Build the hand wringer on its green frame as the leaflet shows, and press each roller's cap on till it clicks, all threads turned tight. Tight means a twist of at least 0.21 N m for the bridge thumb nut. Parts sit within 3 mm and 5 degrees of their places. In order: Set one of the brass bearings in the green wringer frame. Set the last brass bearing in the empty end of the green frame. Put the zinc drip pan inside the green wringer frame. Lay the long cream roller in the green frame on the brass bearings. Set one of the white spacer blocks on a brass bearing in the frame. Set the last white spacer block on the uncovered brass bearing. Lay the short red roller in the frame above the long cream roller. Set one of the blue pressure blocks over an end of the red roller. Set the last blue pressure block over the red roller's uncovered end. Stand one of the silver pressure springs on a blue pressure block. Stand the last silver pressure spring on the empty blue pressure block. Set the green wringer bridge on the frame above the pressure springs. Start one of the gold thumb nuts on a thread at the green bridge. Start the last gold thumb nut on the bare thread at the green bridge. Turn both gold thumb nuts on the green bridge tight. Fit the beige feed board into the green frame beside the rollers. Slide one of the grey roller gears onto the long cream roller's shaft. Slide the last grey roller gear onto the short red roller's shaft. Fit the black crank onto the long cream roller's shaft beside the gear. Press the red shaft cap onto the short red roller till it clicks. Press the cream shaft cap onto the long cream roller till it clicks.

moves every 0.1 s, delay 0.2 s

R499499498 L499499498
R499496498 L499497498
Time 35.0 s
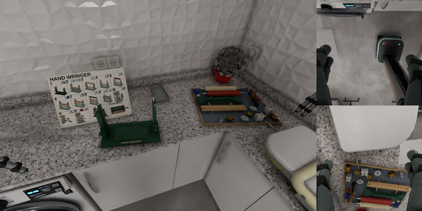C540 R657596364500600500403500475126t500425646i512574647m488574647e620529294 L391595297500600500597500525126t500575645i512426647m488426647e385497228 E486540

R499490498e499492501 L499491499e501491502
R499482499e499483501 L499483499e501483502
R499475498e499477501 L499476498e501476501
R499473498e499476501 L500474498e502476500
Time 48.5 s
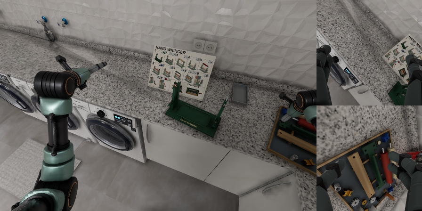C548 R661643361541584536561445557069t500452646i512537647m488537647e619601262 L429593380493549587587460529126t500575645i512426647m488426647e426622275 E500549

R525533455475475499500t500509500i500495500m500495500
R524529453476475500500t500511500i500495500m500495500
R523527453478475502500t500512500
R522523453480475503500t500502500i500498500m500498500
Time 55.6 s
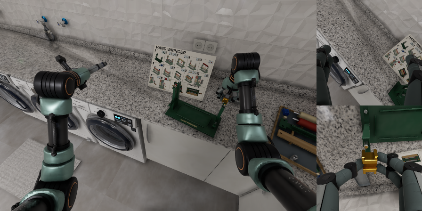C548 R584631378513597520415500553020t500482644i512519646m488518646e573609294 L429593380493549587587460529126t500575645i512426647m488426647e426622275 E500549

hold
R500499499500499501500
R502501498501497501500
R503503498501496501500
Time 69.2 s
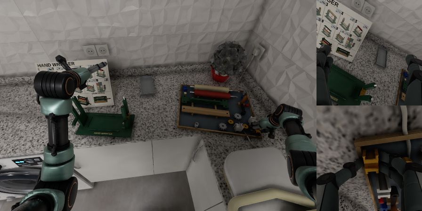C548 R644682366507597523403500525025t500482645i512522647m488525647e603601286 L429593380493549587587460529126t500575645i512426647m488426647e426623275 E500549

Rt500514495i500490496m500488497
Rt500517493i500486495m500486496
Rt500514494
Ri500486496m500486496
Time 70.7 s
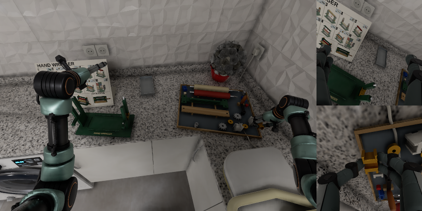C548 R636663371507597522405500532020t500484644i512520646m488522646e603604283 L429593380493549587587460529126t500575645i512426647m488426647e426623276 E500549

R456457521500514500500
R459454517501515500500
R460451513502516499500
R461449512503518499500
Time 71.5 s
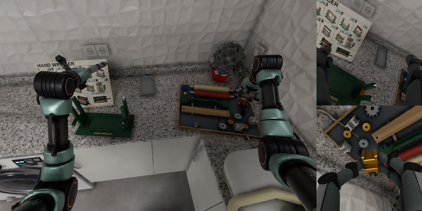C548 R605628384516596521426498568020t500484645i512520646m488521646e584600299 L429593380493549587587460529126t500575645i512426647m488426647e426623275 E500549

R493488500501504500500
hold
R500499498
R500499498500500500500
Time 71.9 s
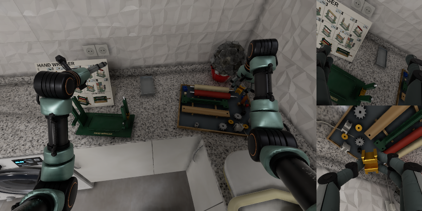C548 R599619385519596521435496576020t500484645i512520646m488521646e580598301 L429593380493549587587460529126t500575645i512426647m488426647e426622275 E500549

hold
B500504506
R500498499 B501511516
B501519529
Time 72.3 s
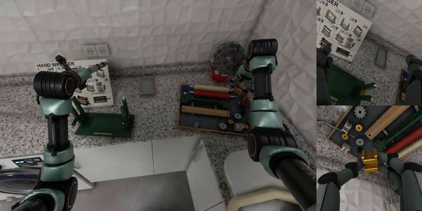C548 R599619385519596521435497576020t500484645i512520646m488521646e580598301 L429593380493549587587460529126t500575645i512426647m488426647e425622275 E500549

B501527540
B501534550
B501541560
B500546568
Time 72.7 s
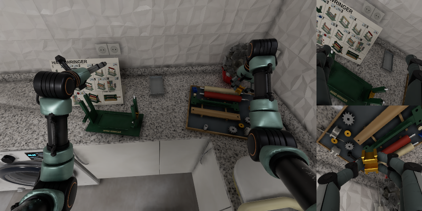C548 R599619385519596521435496576020t500484645i512520646m488521646e579598301 L428593380493549587587460530126t500575645i512426647m488426647e424622275 E500549

B500550574
B500553578
B500554581
B499554581
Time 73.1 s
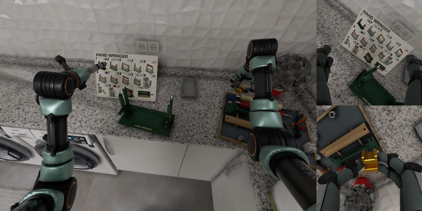C548 R599619384519596521435496576020t500484645i512520646m488521646e580598301 L429593379493549587587460529126t500575645i512426647m488426647e425622274 E500549

B499553580
B500552578
B500547571
B500543566
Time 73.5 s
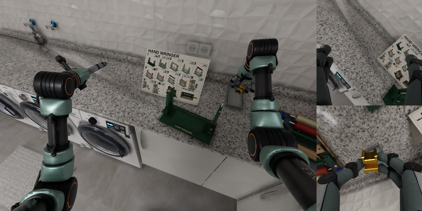C548 R599619384519596521435497576020t500484645i512520646m488521646e576598303 L429593379493549587587460529126t500575645i512426647m488426647e422622272 E500549

B500539558
B501532548
R502499498 B501524537
B501516525
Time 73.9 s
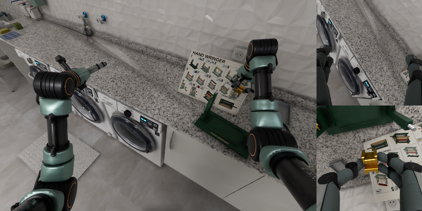C548 R600619384520596521435497576020t500484645i512520646m488521646e579598302 L429593379493549587587460529126t500575645i512426647m488426647e424622273 E500549

B500509513
hold
hold
hold
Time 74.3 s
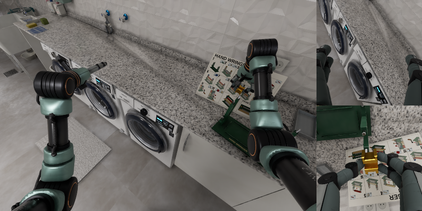C548 R600619385520596521435497576020t500484645i512520646m488521646e582598301 L429593380493549587587460529126t500575645i512426647m488426647e428623275 E500549

hold
hold
hold
hold
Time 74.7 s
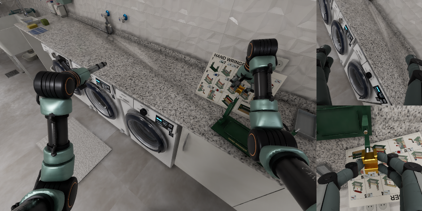C548 R599619385519596521435496576020t500484645i512520646m488521646e580598301 L429593380493549587587460529126t500575645i512426647m488426647e425622275 E500549

hold
hold
hold
R499503497499500500500
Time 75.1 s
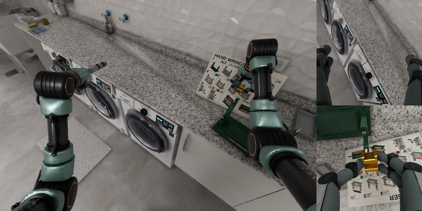C548 R599619385519596521435497576020t500484645i512520646m488521646e580598301 L429593380493549587587460529126t500575645i512426647m488426647e426622275 E500549

R499510495498501500500
R498519494496501500500
R499525494496501501500
R499523495
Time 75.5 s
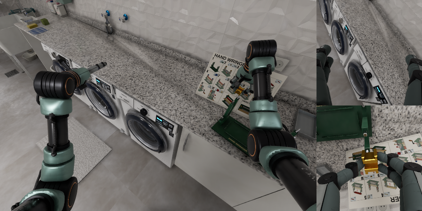C548 R599622384519596519435498576020t500484645i512520646m488521646e580600300 L429593380493549587587460529126t500575645i512426647m488426647e426622275 E500549

R500516497499500500500
R500507498
hold
hold
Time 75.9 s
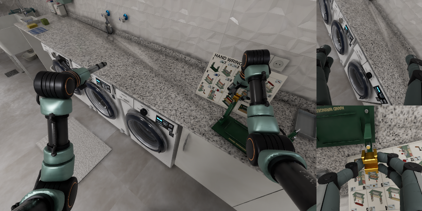C548 R599631383519597515436500577020t500484645i512520646m488521646e579602299 L429593380493549587587460529126t500575645i512426647m488426647e426622275 E500549

hold
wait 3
R500497498
hold
hold
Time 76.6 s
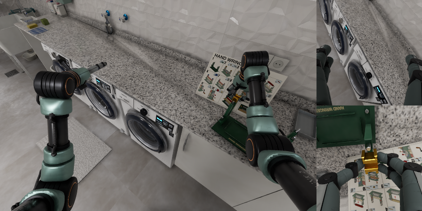C548 R599631383519597515436500577020t500484645i512520646m488521646e580602299 L429593380493549587587460529126t500575645i512426647m488426647e426622275 E500549

hold
R499500499500501500500
R499502498500502501500
R499504498500503501500
R500505498
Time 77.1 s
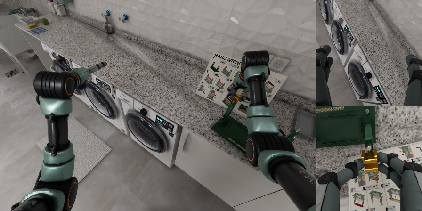C548 R599632383519597515437500577020t500484645i512520646m488521646e580602299 L429593380493549587587460529126t500575645i512426647m488426647e426622275 E500549

R499505498500502500500
R499504498500501500500
R500504498
hold
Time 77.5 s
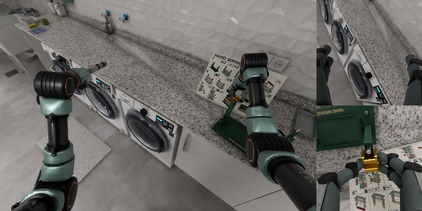C548 R599634382519597514439500579020t500484645i512520646m488521646e579602298 L429593380493549587587460529126t500575645i512426647m488426647e426622275 E500549

hold
R499498499
hold
R499500499t500513495i500489496m500488496
R500508499t500512496i500490497m500489497
R500516498501500499500t500510496i500491497m500490497
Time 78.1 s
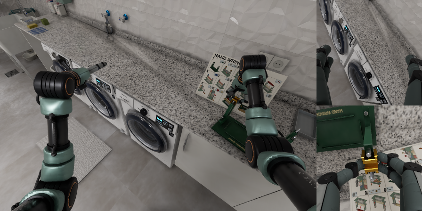C548 R599635382519597514439500579020t500484645i512520646m488521646e579603298 L429593380493549587587460529126t500575645i512426647m488426647e426622275 E500549

R499518498505500494500i500492497m500491497
R498515497510500489500t500509496m500492497
R497510496513500487500t500509497i500493498
R498507496514500486500
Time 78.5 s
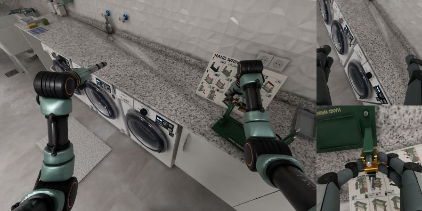C548 R599642382526594521439500579020t500483645i512520646m488521646e577609293 L429593380493549587587460529126t500575645i512426647m488426647e426622275 E500549

R498507497513500485500t500508497i500494498
R498507497513500485500t500509497m500493498
R498508497514500485500
R498511497513500486500i500494499
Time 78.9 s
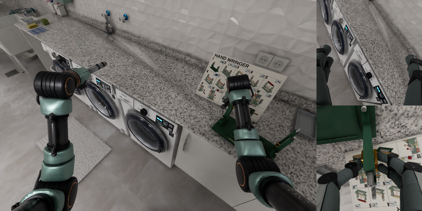C548 R599645382544581538438497579020t500483645i512520646m488521646e570619283 L429593380493549587587460529126t500575645i512426647m488426647e426623275 E500549

R499519498509500490500
R499526499504500495500
R500530499501500499500
R500530499
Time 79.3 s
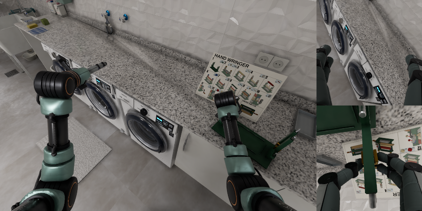C548 R599651382555569547438496578020t500483645i512520646m488521646e565624275 L429593380493549587587460529126t500575645i512426647m488426647e426622275 E500549

R500522499499500501500
R500514499
R500506499m500496499
hold
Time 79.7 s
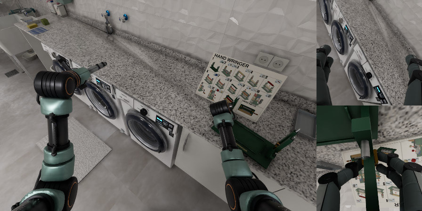C548 R598663382555570547438496578019t500483645i512520647m488520646e565624274 L429593380493549587587460529126t500575645i512426647m488426647e426622275 E500549

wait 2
Rt500506498i500495499m500497500
Rt500502500i500499500m500499500
Rt500499500i500501500m500501500
Rt500498500i500502500m500502500
